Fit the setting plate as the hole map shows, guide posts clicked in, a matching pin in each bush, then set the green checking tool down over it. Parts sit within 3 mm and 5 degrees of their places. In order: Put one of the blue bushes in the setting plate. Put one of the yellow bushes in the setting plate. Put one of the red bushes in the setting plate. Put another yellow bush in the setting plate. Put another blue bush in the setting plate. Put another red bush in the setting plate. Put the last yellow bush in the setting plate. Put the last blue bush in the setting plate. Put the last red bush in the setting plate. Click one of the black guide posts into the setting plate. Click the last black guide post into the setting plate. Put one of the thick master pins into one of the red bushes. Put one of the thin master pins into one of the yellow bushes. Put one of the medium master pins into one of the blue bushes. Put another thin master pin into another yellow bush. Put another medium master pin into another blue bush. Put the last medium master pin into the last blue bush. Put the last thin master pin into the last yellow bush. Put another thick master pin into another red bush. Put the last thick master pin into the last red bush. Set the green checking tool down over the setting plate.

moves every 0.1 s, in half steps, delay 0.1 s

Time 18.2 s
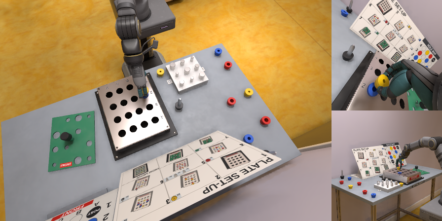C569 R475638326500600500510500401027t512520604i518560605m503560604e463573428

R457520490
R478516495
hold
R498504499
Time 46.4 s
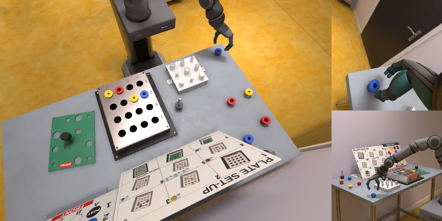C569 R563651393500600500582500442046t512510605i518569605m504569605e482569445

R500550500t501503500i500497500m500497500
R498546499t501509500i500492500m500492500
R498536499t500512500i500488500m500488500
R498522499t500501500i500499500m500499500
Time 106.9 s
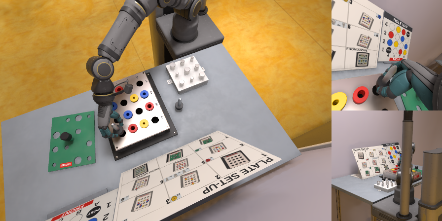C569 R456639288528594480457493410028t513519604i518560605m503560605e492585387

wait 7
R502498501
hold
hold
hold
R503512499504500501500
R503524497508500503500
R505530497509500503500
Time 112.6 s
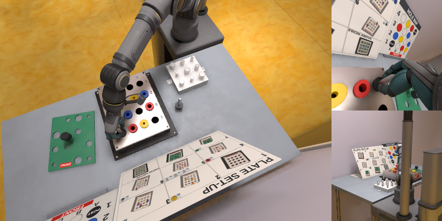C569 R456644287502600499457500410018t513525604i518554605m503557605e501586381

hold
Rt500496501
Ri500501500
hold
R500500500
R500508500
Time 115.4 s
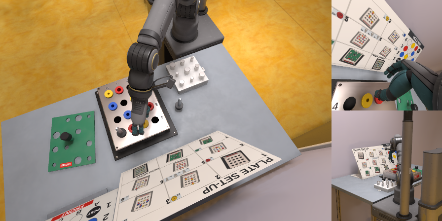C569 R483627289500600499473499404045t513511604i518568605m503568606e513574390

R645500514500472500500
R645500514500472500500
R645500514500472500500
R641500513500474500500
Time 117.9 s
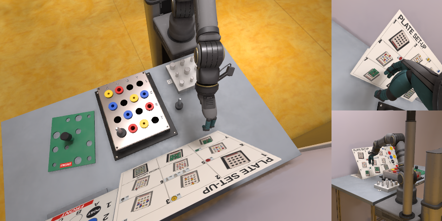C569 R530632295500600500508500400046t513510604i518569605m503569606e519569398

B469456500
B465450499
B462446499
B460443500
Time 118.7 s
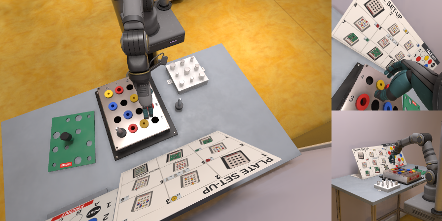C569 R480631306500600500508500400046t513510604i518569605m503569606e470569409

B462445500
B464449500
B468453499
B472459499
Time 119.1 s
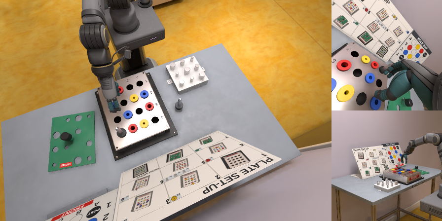C569 R453631312500600499508499400046t513510604i518569605m503569606e442569414

B477466500
B481474500
B487482500
B493490500
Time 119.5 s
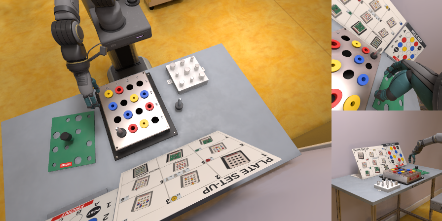C569 R435631315500600499508499400046t513510604i518569605m503569606e425569418

hold
hold
hold
hold
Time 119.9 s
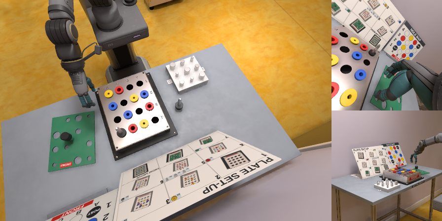C569 R432631316500600499508499400046t513510604i518569605m503569606e422569419

hold
R521502501500496500500
R547502505500492500500
R583506509500484500500
R612508512500478500500
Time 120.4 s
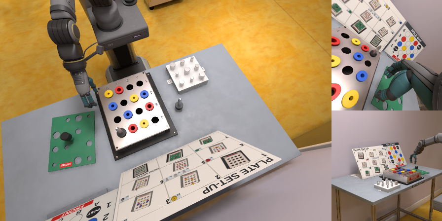C569 R435632316500600499509499400046t513510604i518569605m503569606e423569419

R632510514500474500500
R640510515500474500500
R645510514500472500500
R645510514500472500500
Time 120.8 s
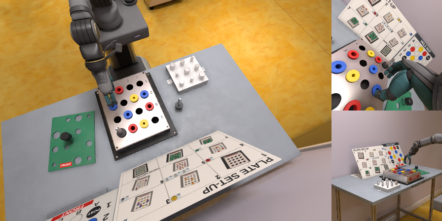C569 R453633318500600499522500402046t513510604i518569605m503569606e427569418

R645510514500472500500
R644510516501472498500
R644510516501472498500
R642510516500474500500
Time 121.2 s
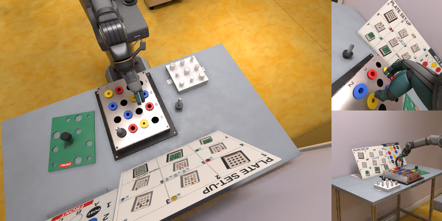C569 R476635320500600500536500407046t513510604i518569605m503569606e433573414

R640510515498474499500
R634512515500474500500
R616514511499478497500
R596520511501482498500
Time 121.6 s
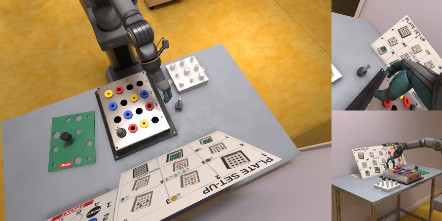C569 R498636322499600500549500413046t513510604i518569605m503569606e441579410

R565524507501488498500
R539524504500492500500
R516518501
R506510500498498499500
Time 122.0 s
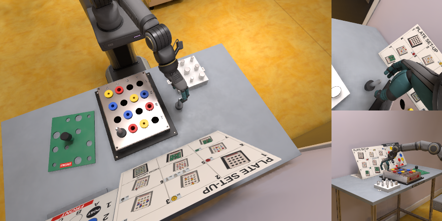C569 R511640324500600500556500417046t513510604i518569605m503569606e447586406

hold
hold
R498498499
hold
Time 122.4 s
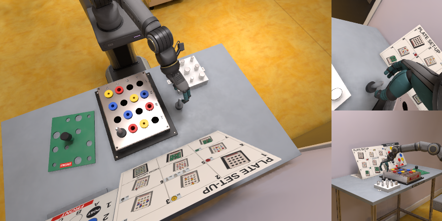C569 R512641324500600499557500418046t513510604i518569605m503569606e448586406

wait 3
R498498499
hold
hold
R498510487
R499526477
R500550475
R499568483
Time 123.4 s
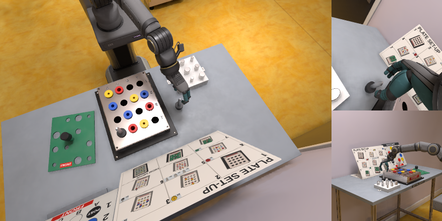C569 R512642322500600499557500418046t513510604i518569605m503569606e448588405

R498580493
R497582497t500504500i500497500m500497500
R498570499t500509500i500492500m500491500
R498554499t500512500i500488500m500487500
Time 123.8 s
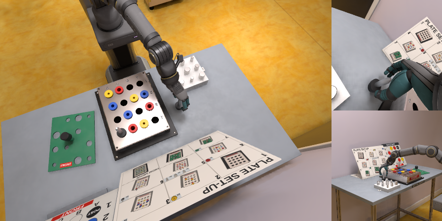C569 R512653320500600499557500418045t513511604i518568605m503568606e449592402

R498532499t500505500i500493500m500494500
R498516499t500506499i500496499m500498499
Rt501507499
Rt501509498i500495499m500498499
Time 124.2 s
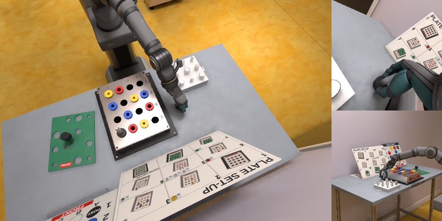C569 R512660320500600499557499418030t513517605i518560605m503559606e450594402

Rt501510498
Rt501511498i499494499m500497499
R500494500t501511498i499493499
R497476501t502512497i499492498m500496499
R485452508500502500500t502513497i500491498
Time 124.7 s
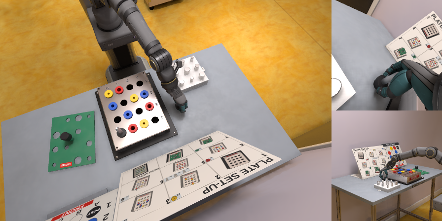C569 R512660320500600499557499418029t512518604i518561605m503559605e450594402

R463424517500504500500t502514497i500490498
R436412529500508500500t501514497
R411414540500512500500
R395428549502516501500t501516496i499489497m501495499
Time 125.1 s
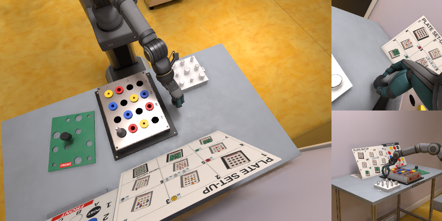C569 R506650323500600499555499416028t513519604i518561605m503559605e446587405

R382440556502518501500t501518495i499487497
R377454558502518501500t502519495
R375464558502518501500t502520494i499486496m500494498
R385474554502516501500
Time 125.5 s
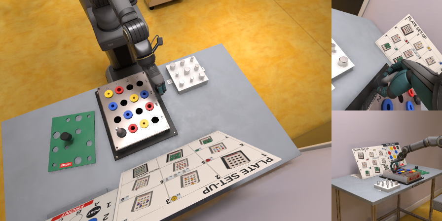C569 R489640331500600499547499412028t513519604i518560605m504559605e437572417

R400484547502514501500
R423494535502512501500
R446504524
R466508514
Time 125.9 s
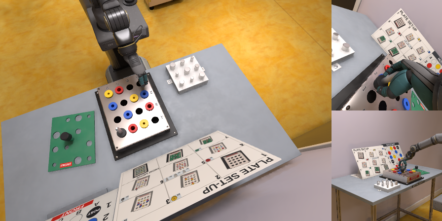C569 R474638339500600499540499408027t513519604i518560605m503559605e429565428

hold
R491504501500502500500
hold
R498500499
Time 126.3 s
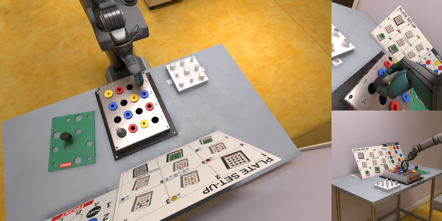C569 R471639340500600500539500408027t513520604i518560605m503559605e428564430

hold
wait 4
R497510503
R494522506
R493528508
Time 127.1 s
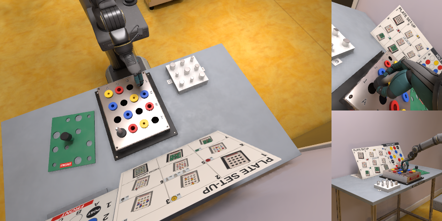C569 R470639340500600499538499408027t513520604i518560605m503559605e428564430

R494528506
R496524505
R497520501
R500514500
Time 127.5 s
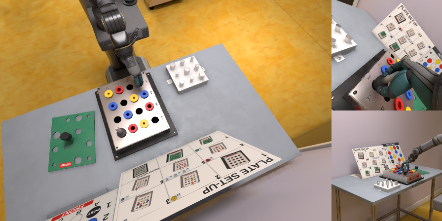C569 R470644342500600499538499408027t513520604i518560605m503559605e428564430

hold
R500502500
hold
hold
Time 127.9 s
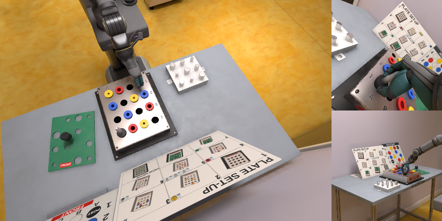C569 R470646342500600499538500408027t513520604i518560605m503559605e428564429

R498506499
R498514499
R498522499
R500524500
R500518500
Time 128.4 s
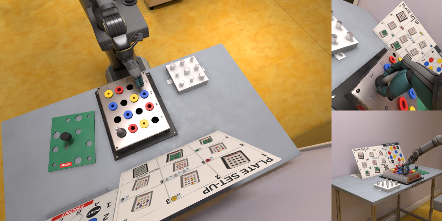C569 R470648342500600499538499408027t513519604i518560605m503559605e428565428

hold
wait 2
R498506499t501510498i500493499m500497500
R498502499t500500501i500500501m500500501
Rt500499500i500501500m500501500
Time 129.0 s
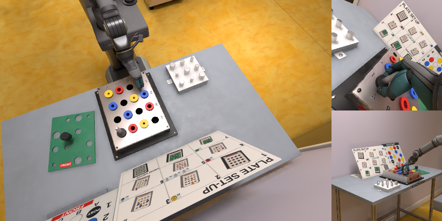C569 R470648342500600499538499408028t513519604i518561605m503559605e428565428

R500502500t500499500i500501500m500502500
Rt500498499i500502499m500502499
Rt500497500i500502500m500503500
Rt500494500i500506500m500507500
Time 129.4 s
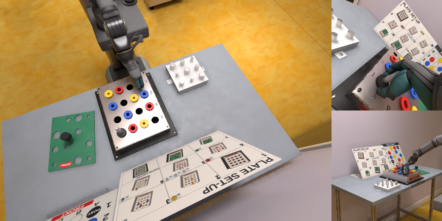C569 R470648342500600499538499408032t512517604i518563605m503561605e428565428

hold
Ri500503500
R499498497
R499484497
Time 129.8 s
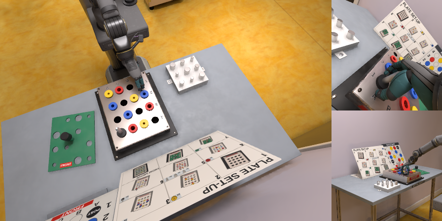C569 R470648342500600499538499408043t512512604i518568605m503567605e428565428

R498466499
R500434500
R502406501t500503500i500498500m501498500
R525394508500492500500t500505500i500495500m501495500
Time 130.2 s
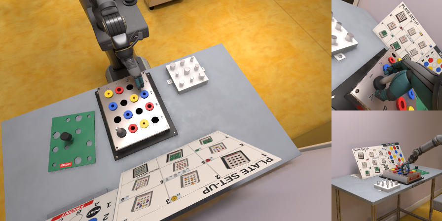C569 R470644342500600499538499408044t512511604i518568605m503568605e428564430

R552404521500484500500t500502500i500499500m501500500
R584442539502474501500t501507500i500496500m500498500
R605482552500468500500t501500500i500499500
R612522563500466500500t501507499i500495499m500496499
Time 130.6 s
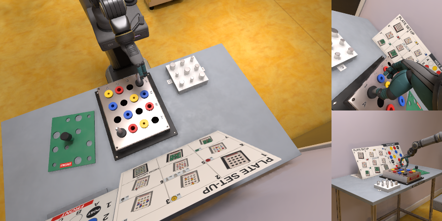C569 R476629344500600499544499410037t513515604i518565605m504566605e427563434

R611546571500466500500t500499500i500499500m500499500
R603558578500466500500m500499500
R592564583500466500500
R577560578501470498500
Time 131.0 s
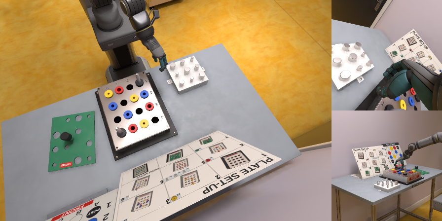C569 R493634354500600499560500420032t513518604i518562605m504563605e430564433

R560554566501476498500
R541544549503482499500
R525536532
R513524517500494500500
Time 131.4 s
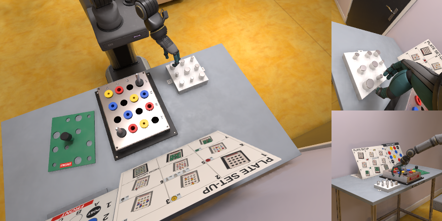C569 R504643366500600499571500430034t513516604i518563605m504563605e433564432

R506512508
hold
hold
hold
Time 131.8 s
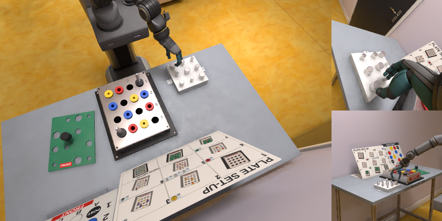C569 R506646368500600499573500431034t513516604i518563605m504563605e434565432

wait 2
R499514497
R499530497
R498544499
R498548499t500502500i500497500m500498500
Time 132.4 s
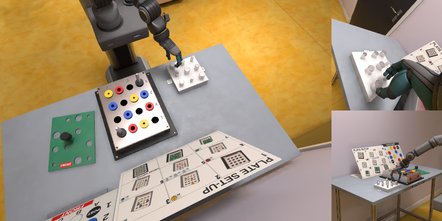C569 R506649368500600499573500431034t513516604i518563605m504563605e434565431

R498542499t500508500i500492500m500492500
R498534499t500504500i500495500m500496500
R498520499t500505499m500499499
Rt500508498i499496499m500499499
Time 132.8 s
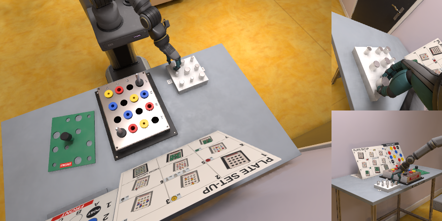C569 R506655368500600499573500431024t513521604i518557605m504558605e436566429

R499504497t500506499i500497499m500499500
Rt500502500i500499500
Rt500502500i500498500
Rt500504499
R499492497i500498499
R499476497t500506499i500496499m500498500
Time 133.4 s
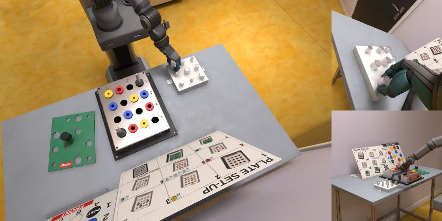C569 R506656368500600499573500431021t513523604i518556605m504557605e436566428

R499458497t500507499
R498442499m500497499
R487428494500502500500t500507498i499496499
R470414482500508500500t500507498i499496499m500497499
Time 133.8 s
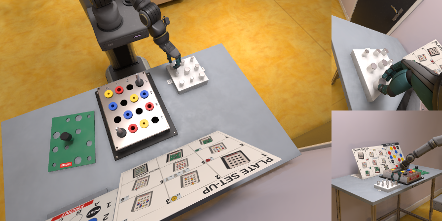C569 R506650368500600499573499431015t513527604i518554605m504556605e435565430

R446408465500516500500t500505499i500496499m500498500
R423412451502522501500t499495502i500502501m500500501
R432438458502518501500m500502501
R456464473t500499500i500500501m500499500
